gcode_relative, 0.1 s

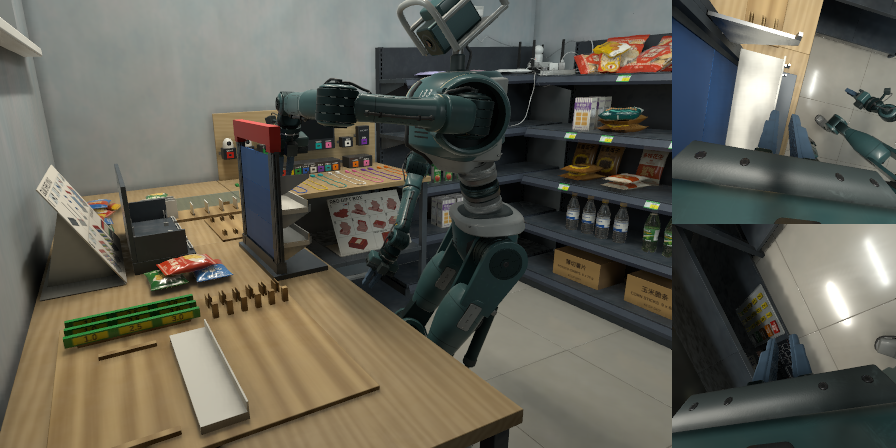R 260 -303 558, 52 -15 -84, -85 -15 -50, 17. L 507 -17 1024, 17 -26 -95, -89 -46 -3, 15. Base. Camera 338 1335 1274, 2 -96 -28, -100 -1 -4

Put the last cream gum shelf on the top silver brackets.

T2 G91 G1 X-18.7 Y8.4 Z3.1 A-0.6 B1.1 C-1.0 S15.4
